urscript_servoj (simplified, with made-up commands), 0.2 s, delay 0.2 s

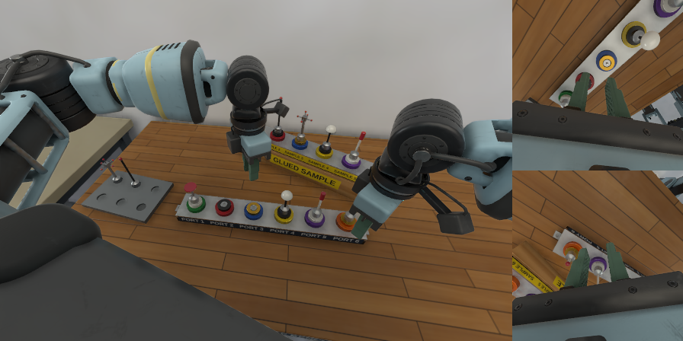R joints 119 25 -94 107 -83 88 17, 433 -72 162, -1 -1 -100, -90 44 0, 27. L joints 119 42 -94 106 97 -89 21, 476 187 167, 0 -1 -100, -68 -73 1, 25. Torso joints 452. Base. Head 24 45. Camera 161 33 519, 65 29 -71, 41 -91 0
right: servoj([2.0795, 0.4436, -1.6412, 1.8727, -1.4489, 1.5393, 0.3024])
right: rq_move(193)
left: servoj([2.0815, 0.7302, -1.6457, 1.8458, 1.6874, -1.5521, 0.3650])
left: rq_move(197)
set_torso([0.452])
set_base([0.000, 0.000, 0.0000])
set_head([0.4181, 0.7861])

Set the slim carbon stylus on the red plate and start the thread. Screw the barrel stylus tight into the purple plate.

right: servoj([2.0639, 0.2407, -1.6256, 1.5801, -1.4571, 1.5567, -0.0819])
left: servoj([2.1068, 1.0016, -1.6609, 1.9381, 1.6751, -1.5764, 0.1873])
set_torso([0.451])
set_base([0.000, 0.000, -0.0003])
